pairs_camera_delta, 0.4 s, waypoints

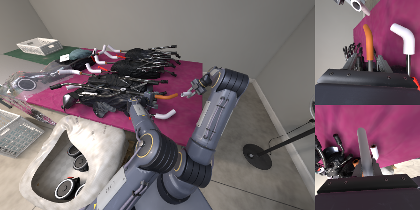R 235 -77 799, -54 52 66, 41 85 -33, 25. L -11 -51 732, 50 -25 83, -20 90 40, 60. Camera 1506, 0 -67 -74

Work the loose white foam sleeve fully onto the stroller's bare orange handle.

R: position x=+10 y=-31 z=+55 rotation rx=+26.0 ry=-9.8 rz=+14.3 grip=-3 | L: position x=-60 y=-16 z=+42 rotation rx=-8.3 ry=-5.7 rz=-4.7 grip=-3
